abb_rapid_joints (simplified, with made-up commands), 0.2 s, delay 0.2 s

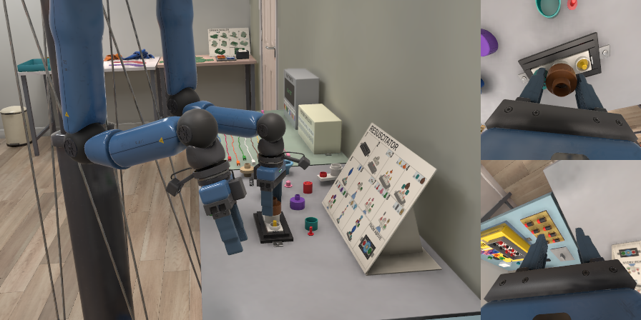R joints 15 -12 122 0 -89 -26, 415 -305 178, 33 -9 -94, -17 97 -15, 52. L joints -21 -6 98 0 -92 -165, 378 99 66, 0 0 -100, -11 -99 0, 55. Torso joints 816. Base. Camera 688 -1073 623, -30 89 -33, 95 31 -3
T_ROB_R: MoveAbsJ [15.0,-12.5,121.8,0.1,-89.0,-26.2], v10, fine, tool0;
T_ROB_R: g_MoveTo 52.3;
T_ROB_L: MoveAbsJ [-21.4,-5.6,97.7,0.0,-92.1,-164.7], v10, fine, tool0;
T_ROB_L: g_MoveTo 55.0;
Set_torso [815.9];
Set_base [0.0,0.0,0.0];

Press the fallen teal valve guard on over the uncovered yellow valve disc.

T_ROB_L: MoveAbsJ [-21.6,-5.8,100.3,0.0,-94.5,-165.3], v80, fine, tool0;
Set_base [0.1,-0.1,0.0];
